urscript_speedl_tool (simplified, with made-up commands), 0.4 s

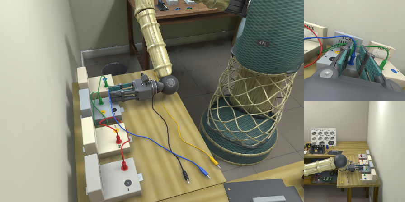R -153 616 710, -97 -1 -26, -26 1 97, 22. Base. Camera 688, 0 68 73, 100 0 0

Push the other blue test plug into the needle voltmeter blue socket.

speedl(in_tool([0.004, 0.000, -0.063, 0.00, 0.00, 0.00]), a=5)
rq_move(205)
set_base([0.000, 0.000, 0.000])
